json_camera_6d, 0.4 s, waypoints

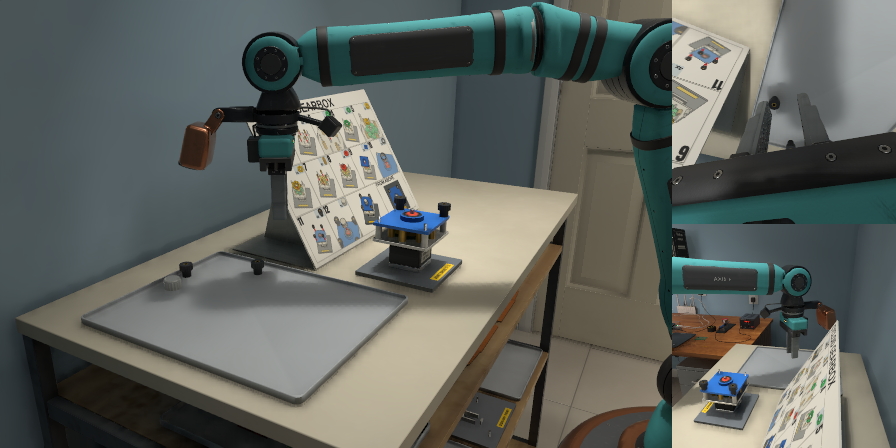R -88 -25 917, 1 95 33, 2 33 -95, 31. Base. Camera 399, 0 -95 -32
{"arm": {"position": [-0.088, -0.025, 0.917], "rotation": [1.000, -0.015, 0.020, 0.024, 0.326, -0.945], "gripper": 0.031}, "base": [0.000, 0.000, 0.000]}

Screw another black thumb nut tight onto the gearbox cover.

{"arm": {"position": [-0.248, 0.037, 0.956], "rotation": [0.881, -0.162, 0.445, 0.473, 0.285, -0.833], "gripper": 0.031}, "base": [0.000, 0.000, 0.000]}
